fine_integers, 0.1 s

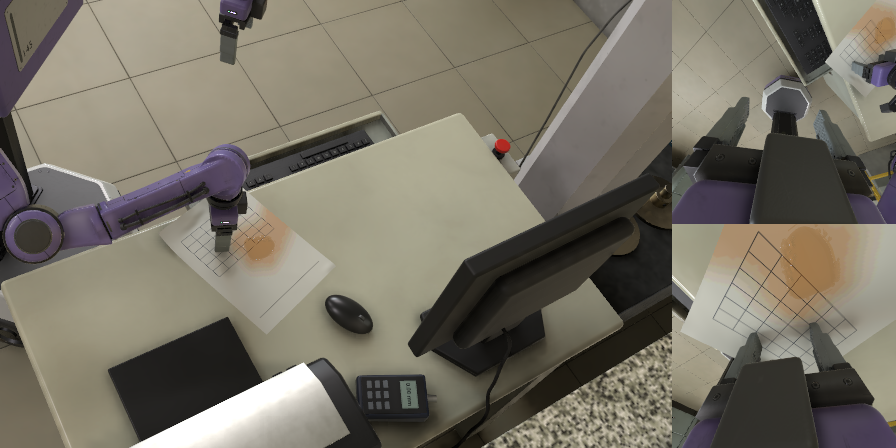R 538 -153 13, 1 0 -100, 42 -91 0, 70. L 467 105 277, 0 0 -100, 0 -100 0, 94. Camera 729 -917 1325, 2 55 -84, 95 25 18
53783,-15318,1293,-30673,-6722,-118,7033,46706,10511,27719,31410,-4,27,9400

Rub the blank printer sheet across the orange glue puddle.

52803,-17795,581,-30084,-8980,-114,7037,46897,10423,27649,31419,-5,-2,9400
